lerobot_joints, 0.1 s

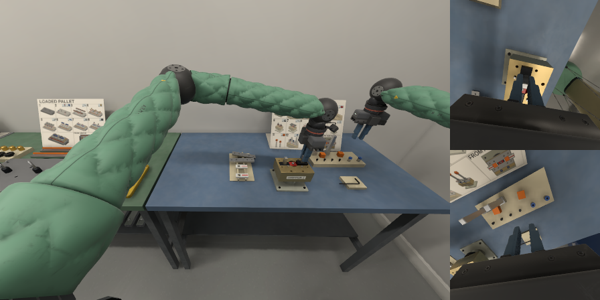R joints 97 53 -91 82 -87 94 -151, 889 -456 181, 0 0 -100, -1 -100 0, 18. L joints 104 8 -102 92 103 -80 3, 721 -201 139, -1 1 -100, -98 -21 1, 11. Torso joints 620. Base. Camera 151 15 545, 79 19 -58, 23 -97 -1
{"right_j1.pos": 96.6, "right_j2.pos": 53.3, "right_j3.pos": -91.3, "right_j4.pos": 81.6, "right_j5.pos": -87.3, "right_j6.pos": 94.4, "right_j7.pos": -151.2, "right_grip.pos": 16, "left_j1.pos": 103.6, "left_j2.pos": 8.1, "left_j3.pos": -102.5, "left_j4.pos": 91.8, "left_j5.pos": 103.4, "left_j6.pos": -79.6, "left_j7.pos": 3.1, "left_grip.pos": 10, "t1.pos": 620.1, "forward.pos": 0.0, "left.pos": 0.0, "turn_left.pos": 0.0}

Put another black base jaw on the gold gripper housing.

{"right_j1.pos": 96.6, "right_j2.pos": 53.3, "right_j3.pos": -91.3, "right_j4.pos": 81.7, "right_j5.pos": -87.3, "right_j6.pos": 94.4, "right_j7.pos": -151.2, "right_grip.pos": 16, "left_j1.pos": 103.8, "left_j2.pos": 8.2, "left_j3.pos": -102.9, "left_j4.pos": 92.3, "left_j5.pos": 103.0, "left_j6.pos": -78.8, "left_j7.pos": 3.4, "left_grip.pos": 0, "t1.pos": 619.9, "forward.pos": 0.0, "left.pos": 0.0, "turn_left.pos": 0.0}
